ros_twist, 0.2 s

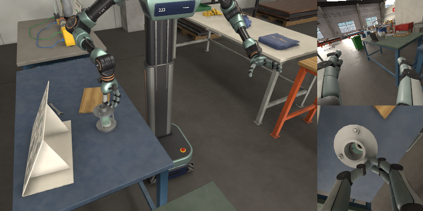R 316 -418 137, 0 0 -100, -52 85 0, 0, tips 0 -6 145, 12 8 147, -12 10 146. L 467 381 248, 91 -40 -7, -41 -87 -28, 126, tips 0 75 145, 12 -74 147, -12 -74 147. Base. Camera 1243 -519 808, -75 29 -60, 36 93 0

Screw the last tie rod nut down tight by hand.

right_twist: {linear: {x: -0.009, y: 0.008, z: 0.008}, angular: {x: 0.00, y: -0.02, z: 2.13}}
right_gripper: {position: 0.005}
right_thumb: {thumb_x: 0.000, thumb_y: -0.063, thumb_z: 0.016}
right_index: {index_x: 0.000, index_y: 0.060, index_z: 0.014}
right_middle: {middle_x: 0.000, middle_y: 0.000, middle_z: 0.000}
left_twist: {linear: {x: -0.001, y: 0.002, z: 0.000}, angular: {x: 0.00, y: 0.00, z: 0.00}}
left_gripper: {position: 0.126}
left_thumb: {thumb_x: 0.000, thumb_y: 0.000, thumb_z: 0.000}
left_index: {index_x: 0.000, index_y: 0.000, index_z: 0.000}
left_middle: {middle_x: 0.000, middle_y: 0.000, middle_z: 0.000}
cmd_vel: {linear: {x: 0.000, y: 0.000}, angular: {z: 0.00}}
